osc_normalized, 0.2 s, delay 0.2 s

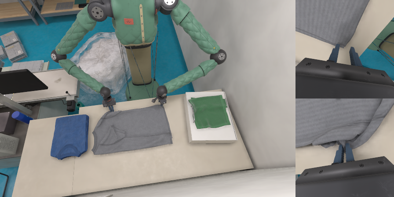R 560 -303 17, 42 6 -91, 14 -99 0, 8. L 556 152 61, 2 -1 -100, -96 -29 -2, 32. Base. Camera 1146 8 1313, -46 2 -89, 10 99 -3

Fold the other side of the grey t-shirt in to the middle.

[0.000, 0.000, 0.000, 0.000, 0.000, 0.000, 0.84, -0.003, 0.001, -0.056, 0.013, 0.005, -0.172, 0.42, 0.000, 0.000, 0.000]
